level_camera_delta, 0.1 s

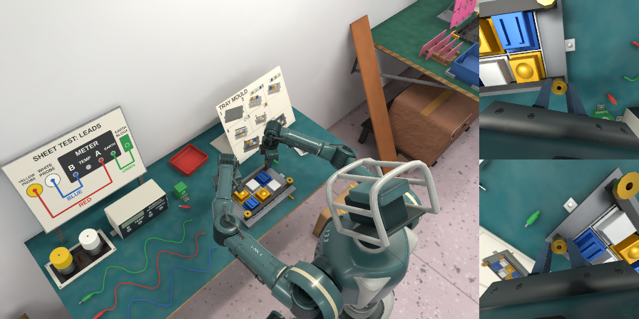R 184 1294 1058, 2 100 2, 19 1 -98, 29. L 2 1294 886, -1 100 0, -92 0 -40, 27. Base. Camera 1362, 3 77 64, 100 -4 0

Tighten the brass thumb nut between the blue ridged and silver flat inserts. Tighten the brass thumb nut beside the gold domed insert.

R500500500500500500494 L501500501499500500496 B500500500
